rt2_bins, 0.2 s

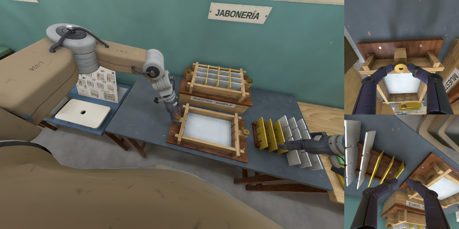R 350 -391 140, 30 16 -94, -47 88 0, 16, tips 0 -16 146, 0 16 147. L 402 70 87, 1 -31 -95, 100 0 1, 27, tips 0 20 146, 0 -23 147. Base. Head 15 57. Camera 84 16 605, 52 14 -84, 26 -97 0

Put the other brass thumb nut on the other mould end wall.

0 147 103 125 127 128 100 224 128 128 128 128 128 128 128 128 129 128 128 128 172 128 134 128 128 125 128 128 128 128 128 128
